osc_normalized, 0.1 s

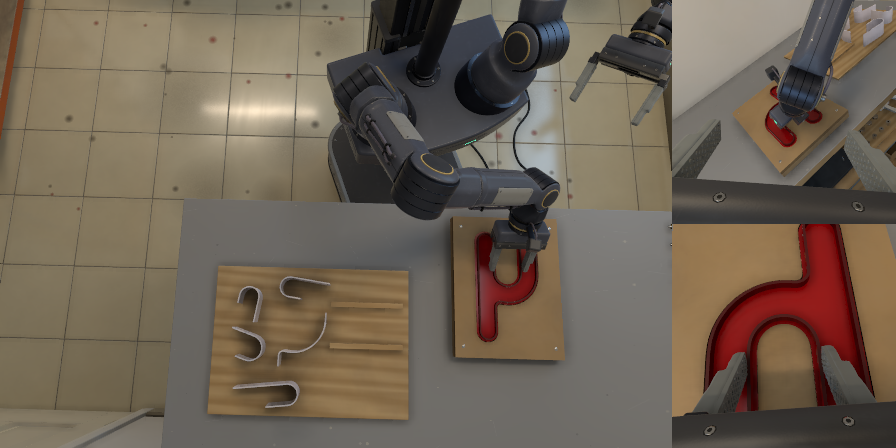R 510 10 47, 58 -21 -79, -34 -94 0, 65. L 283 199 316, 62 -67 -41, -78 -47 -42, 110. Base. Camera 502 -416 1181, -18 6 -98, 31 95 0

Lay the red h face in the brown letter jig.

[0.000, -0.002, -0.024, 0.000, 0.000, 0.000, -0.01, 0.000, 0.000, 0.000, 0.000, 0.000, 0.000, -1.00, 0.000, 0.000, 0.000]
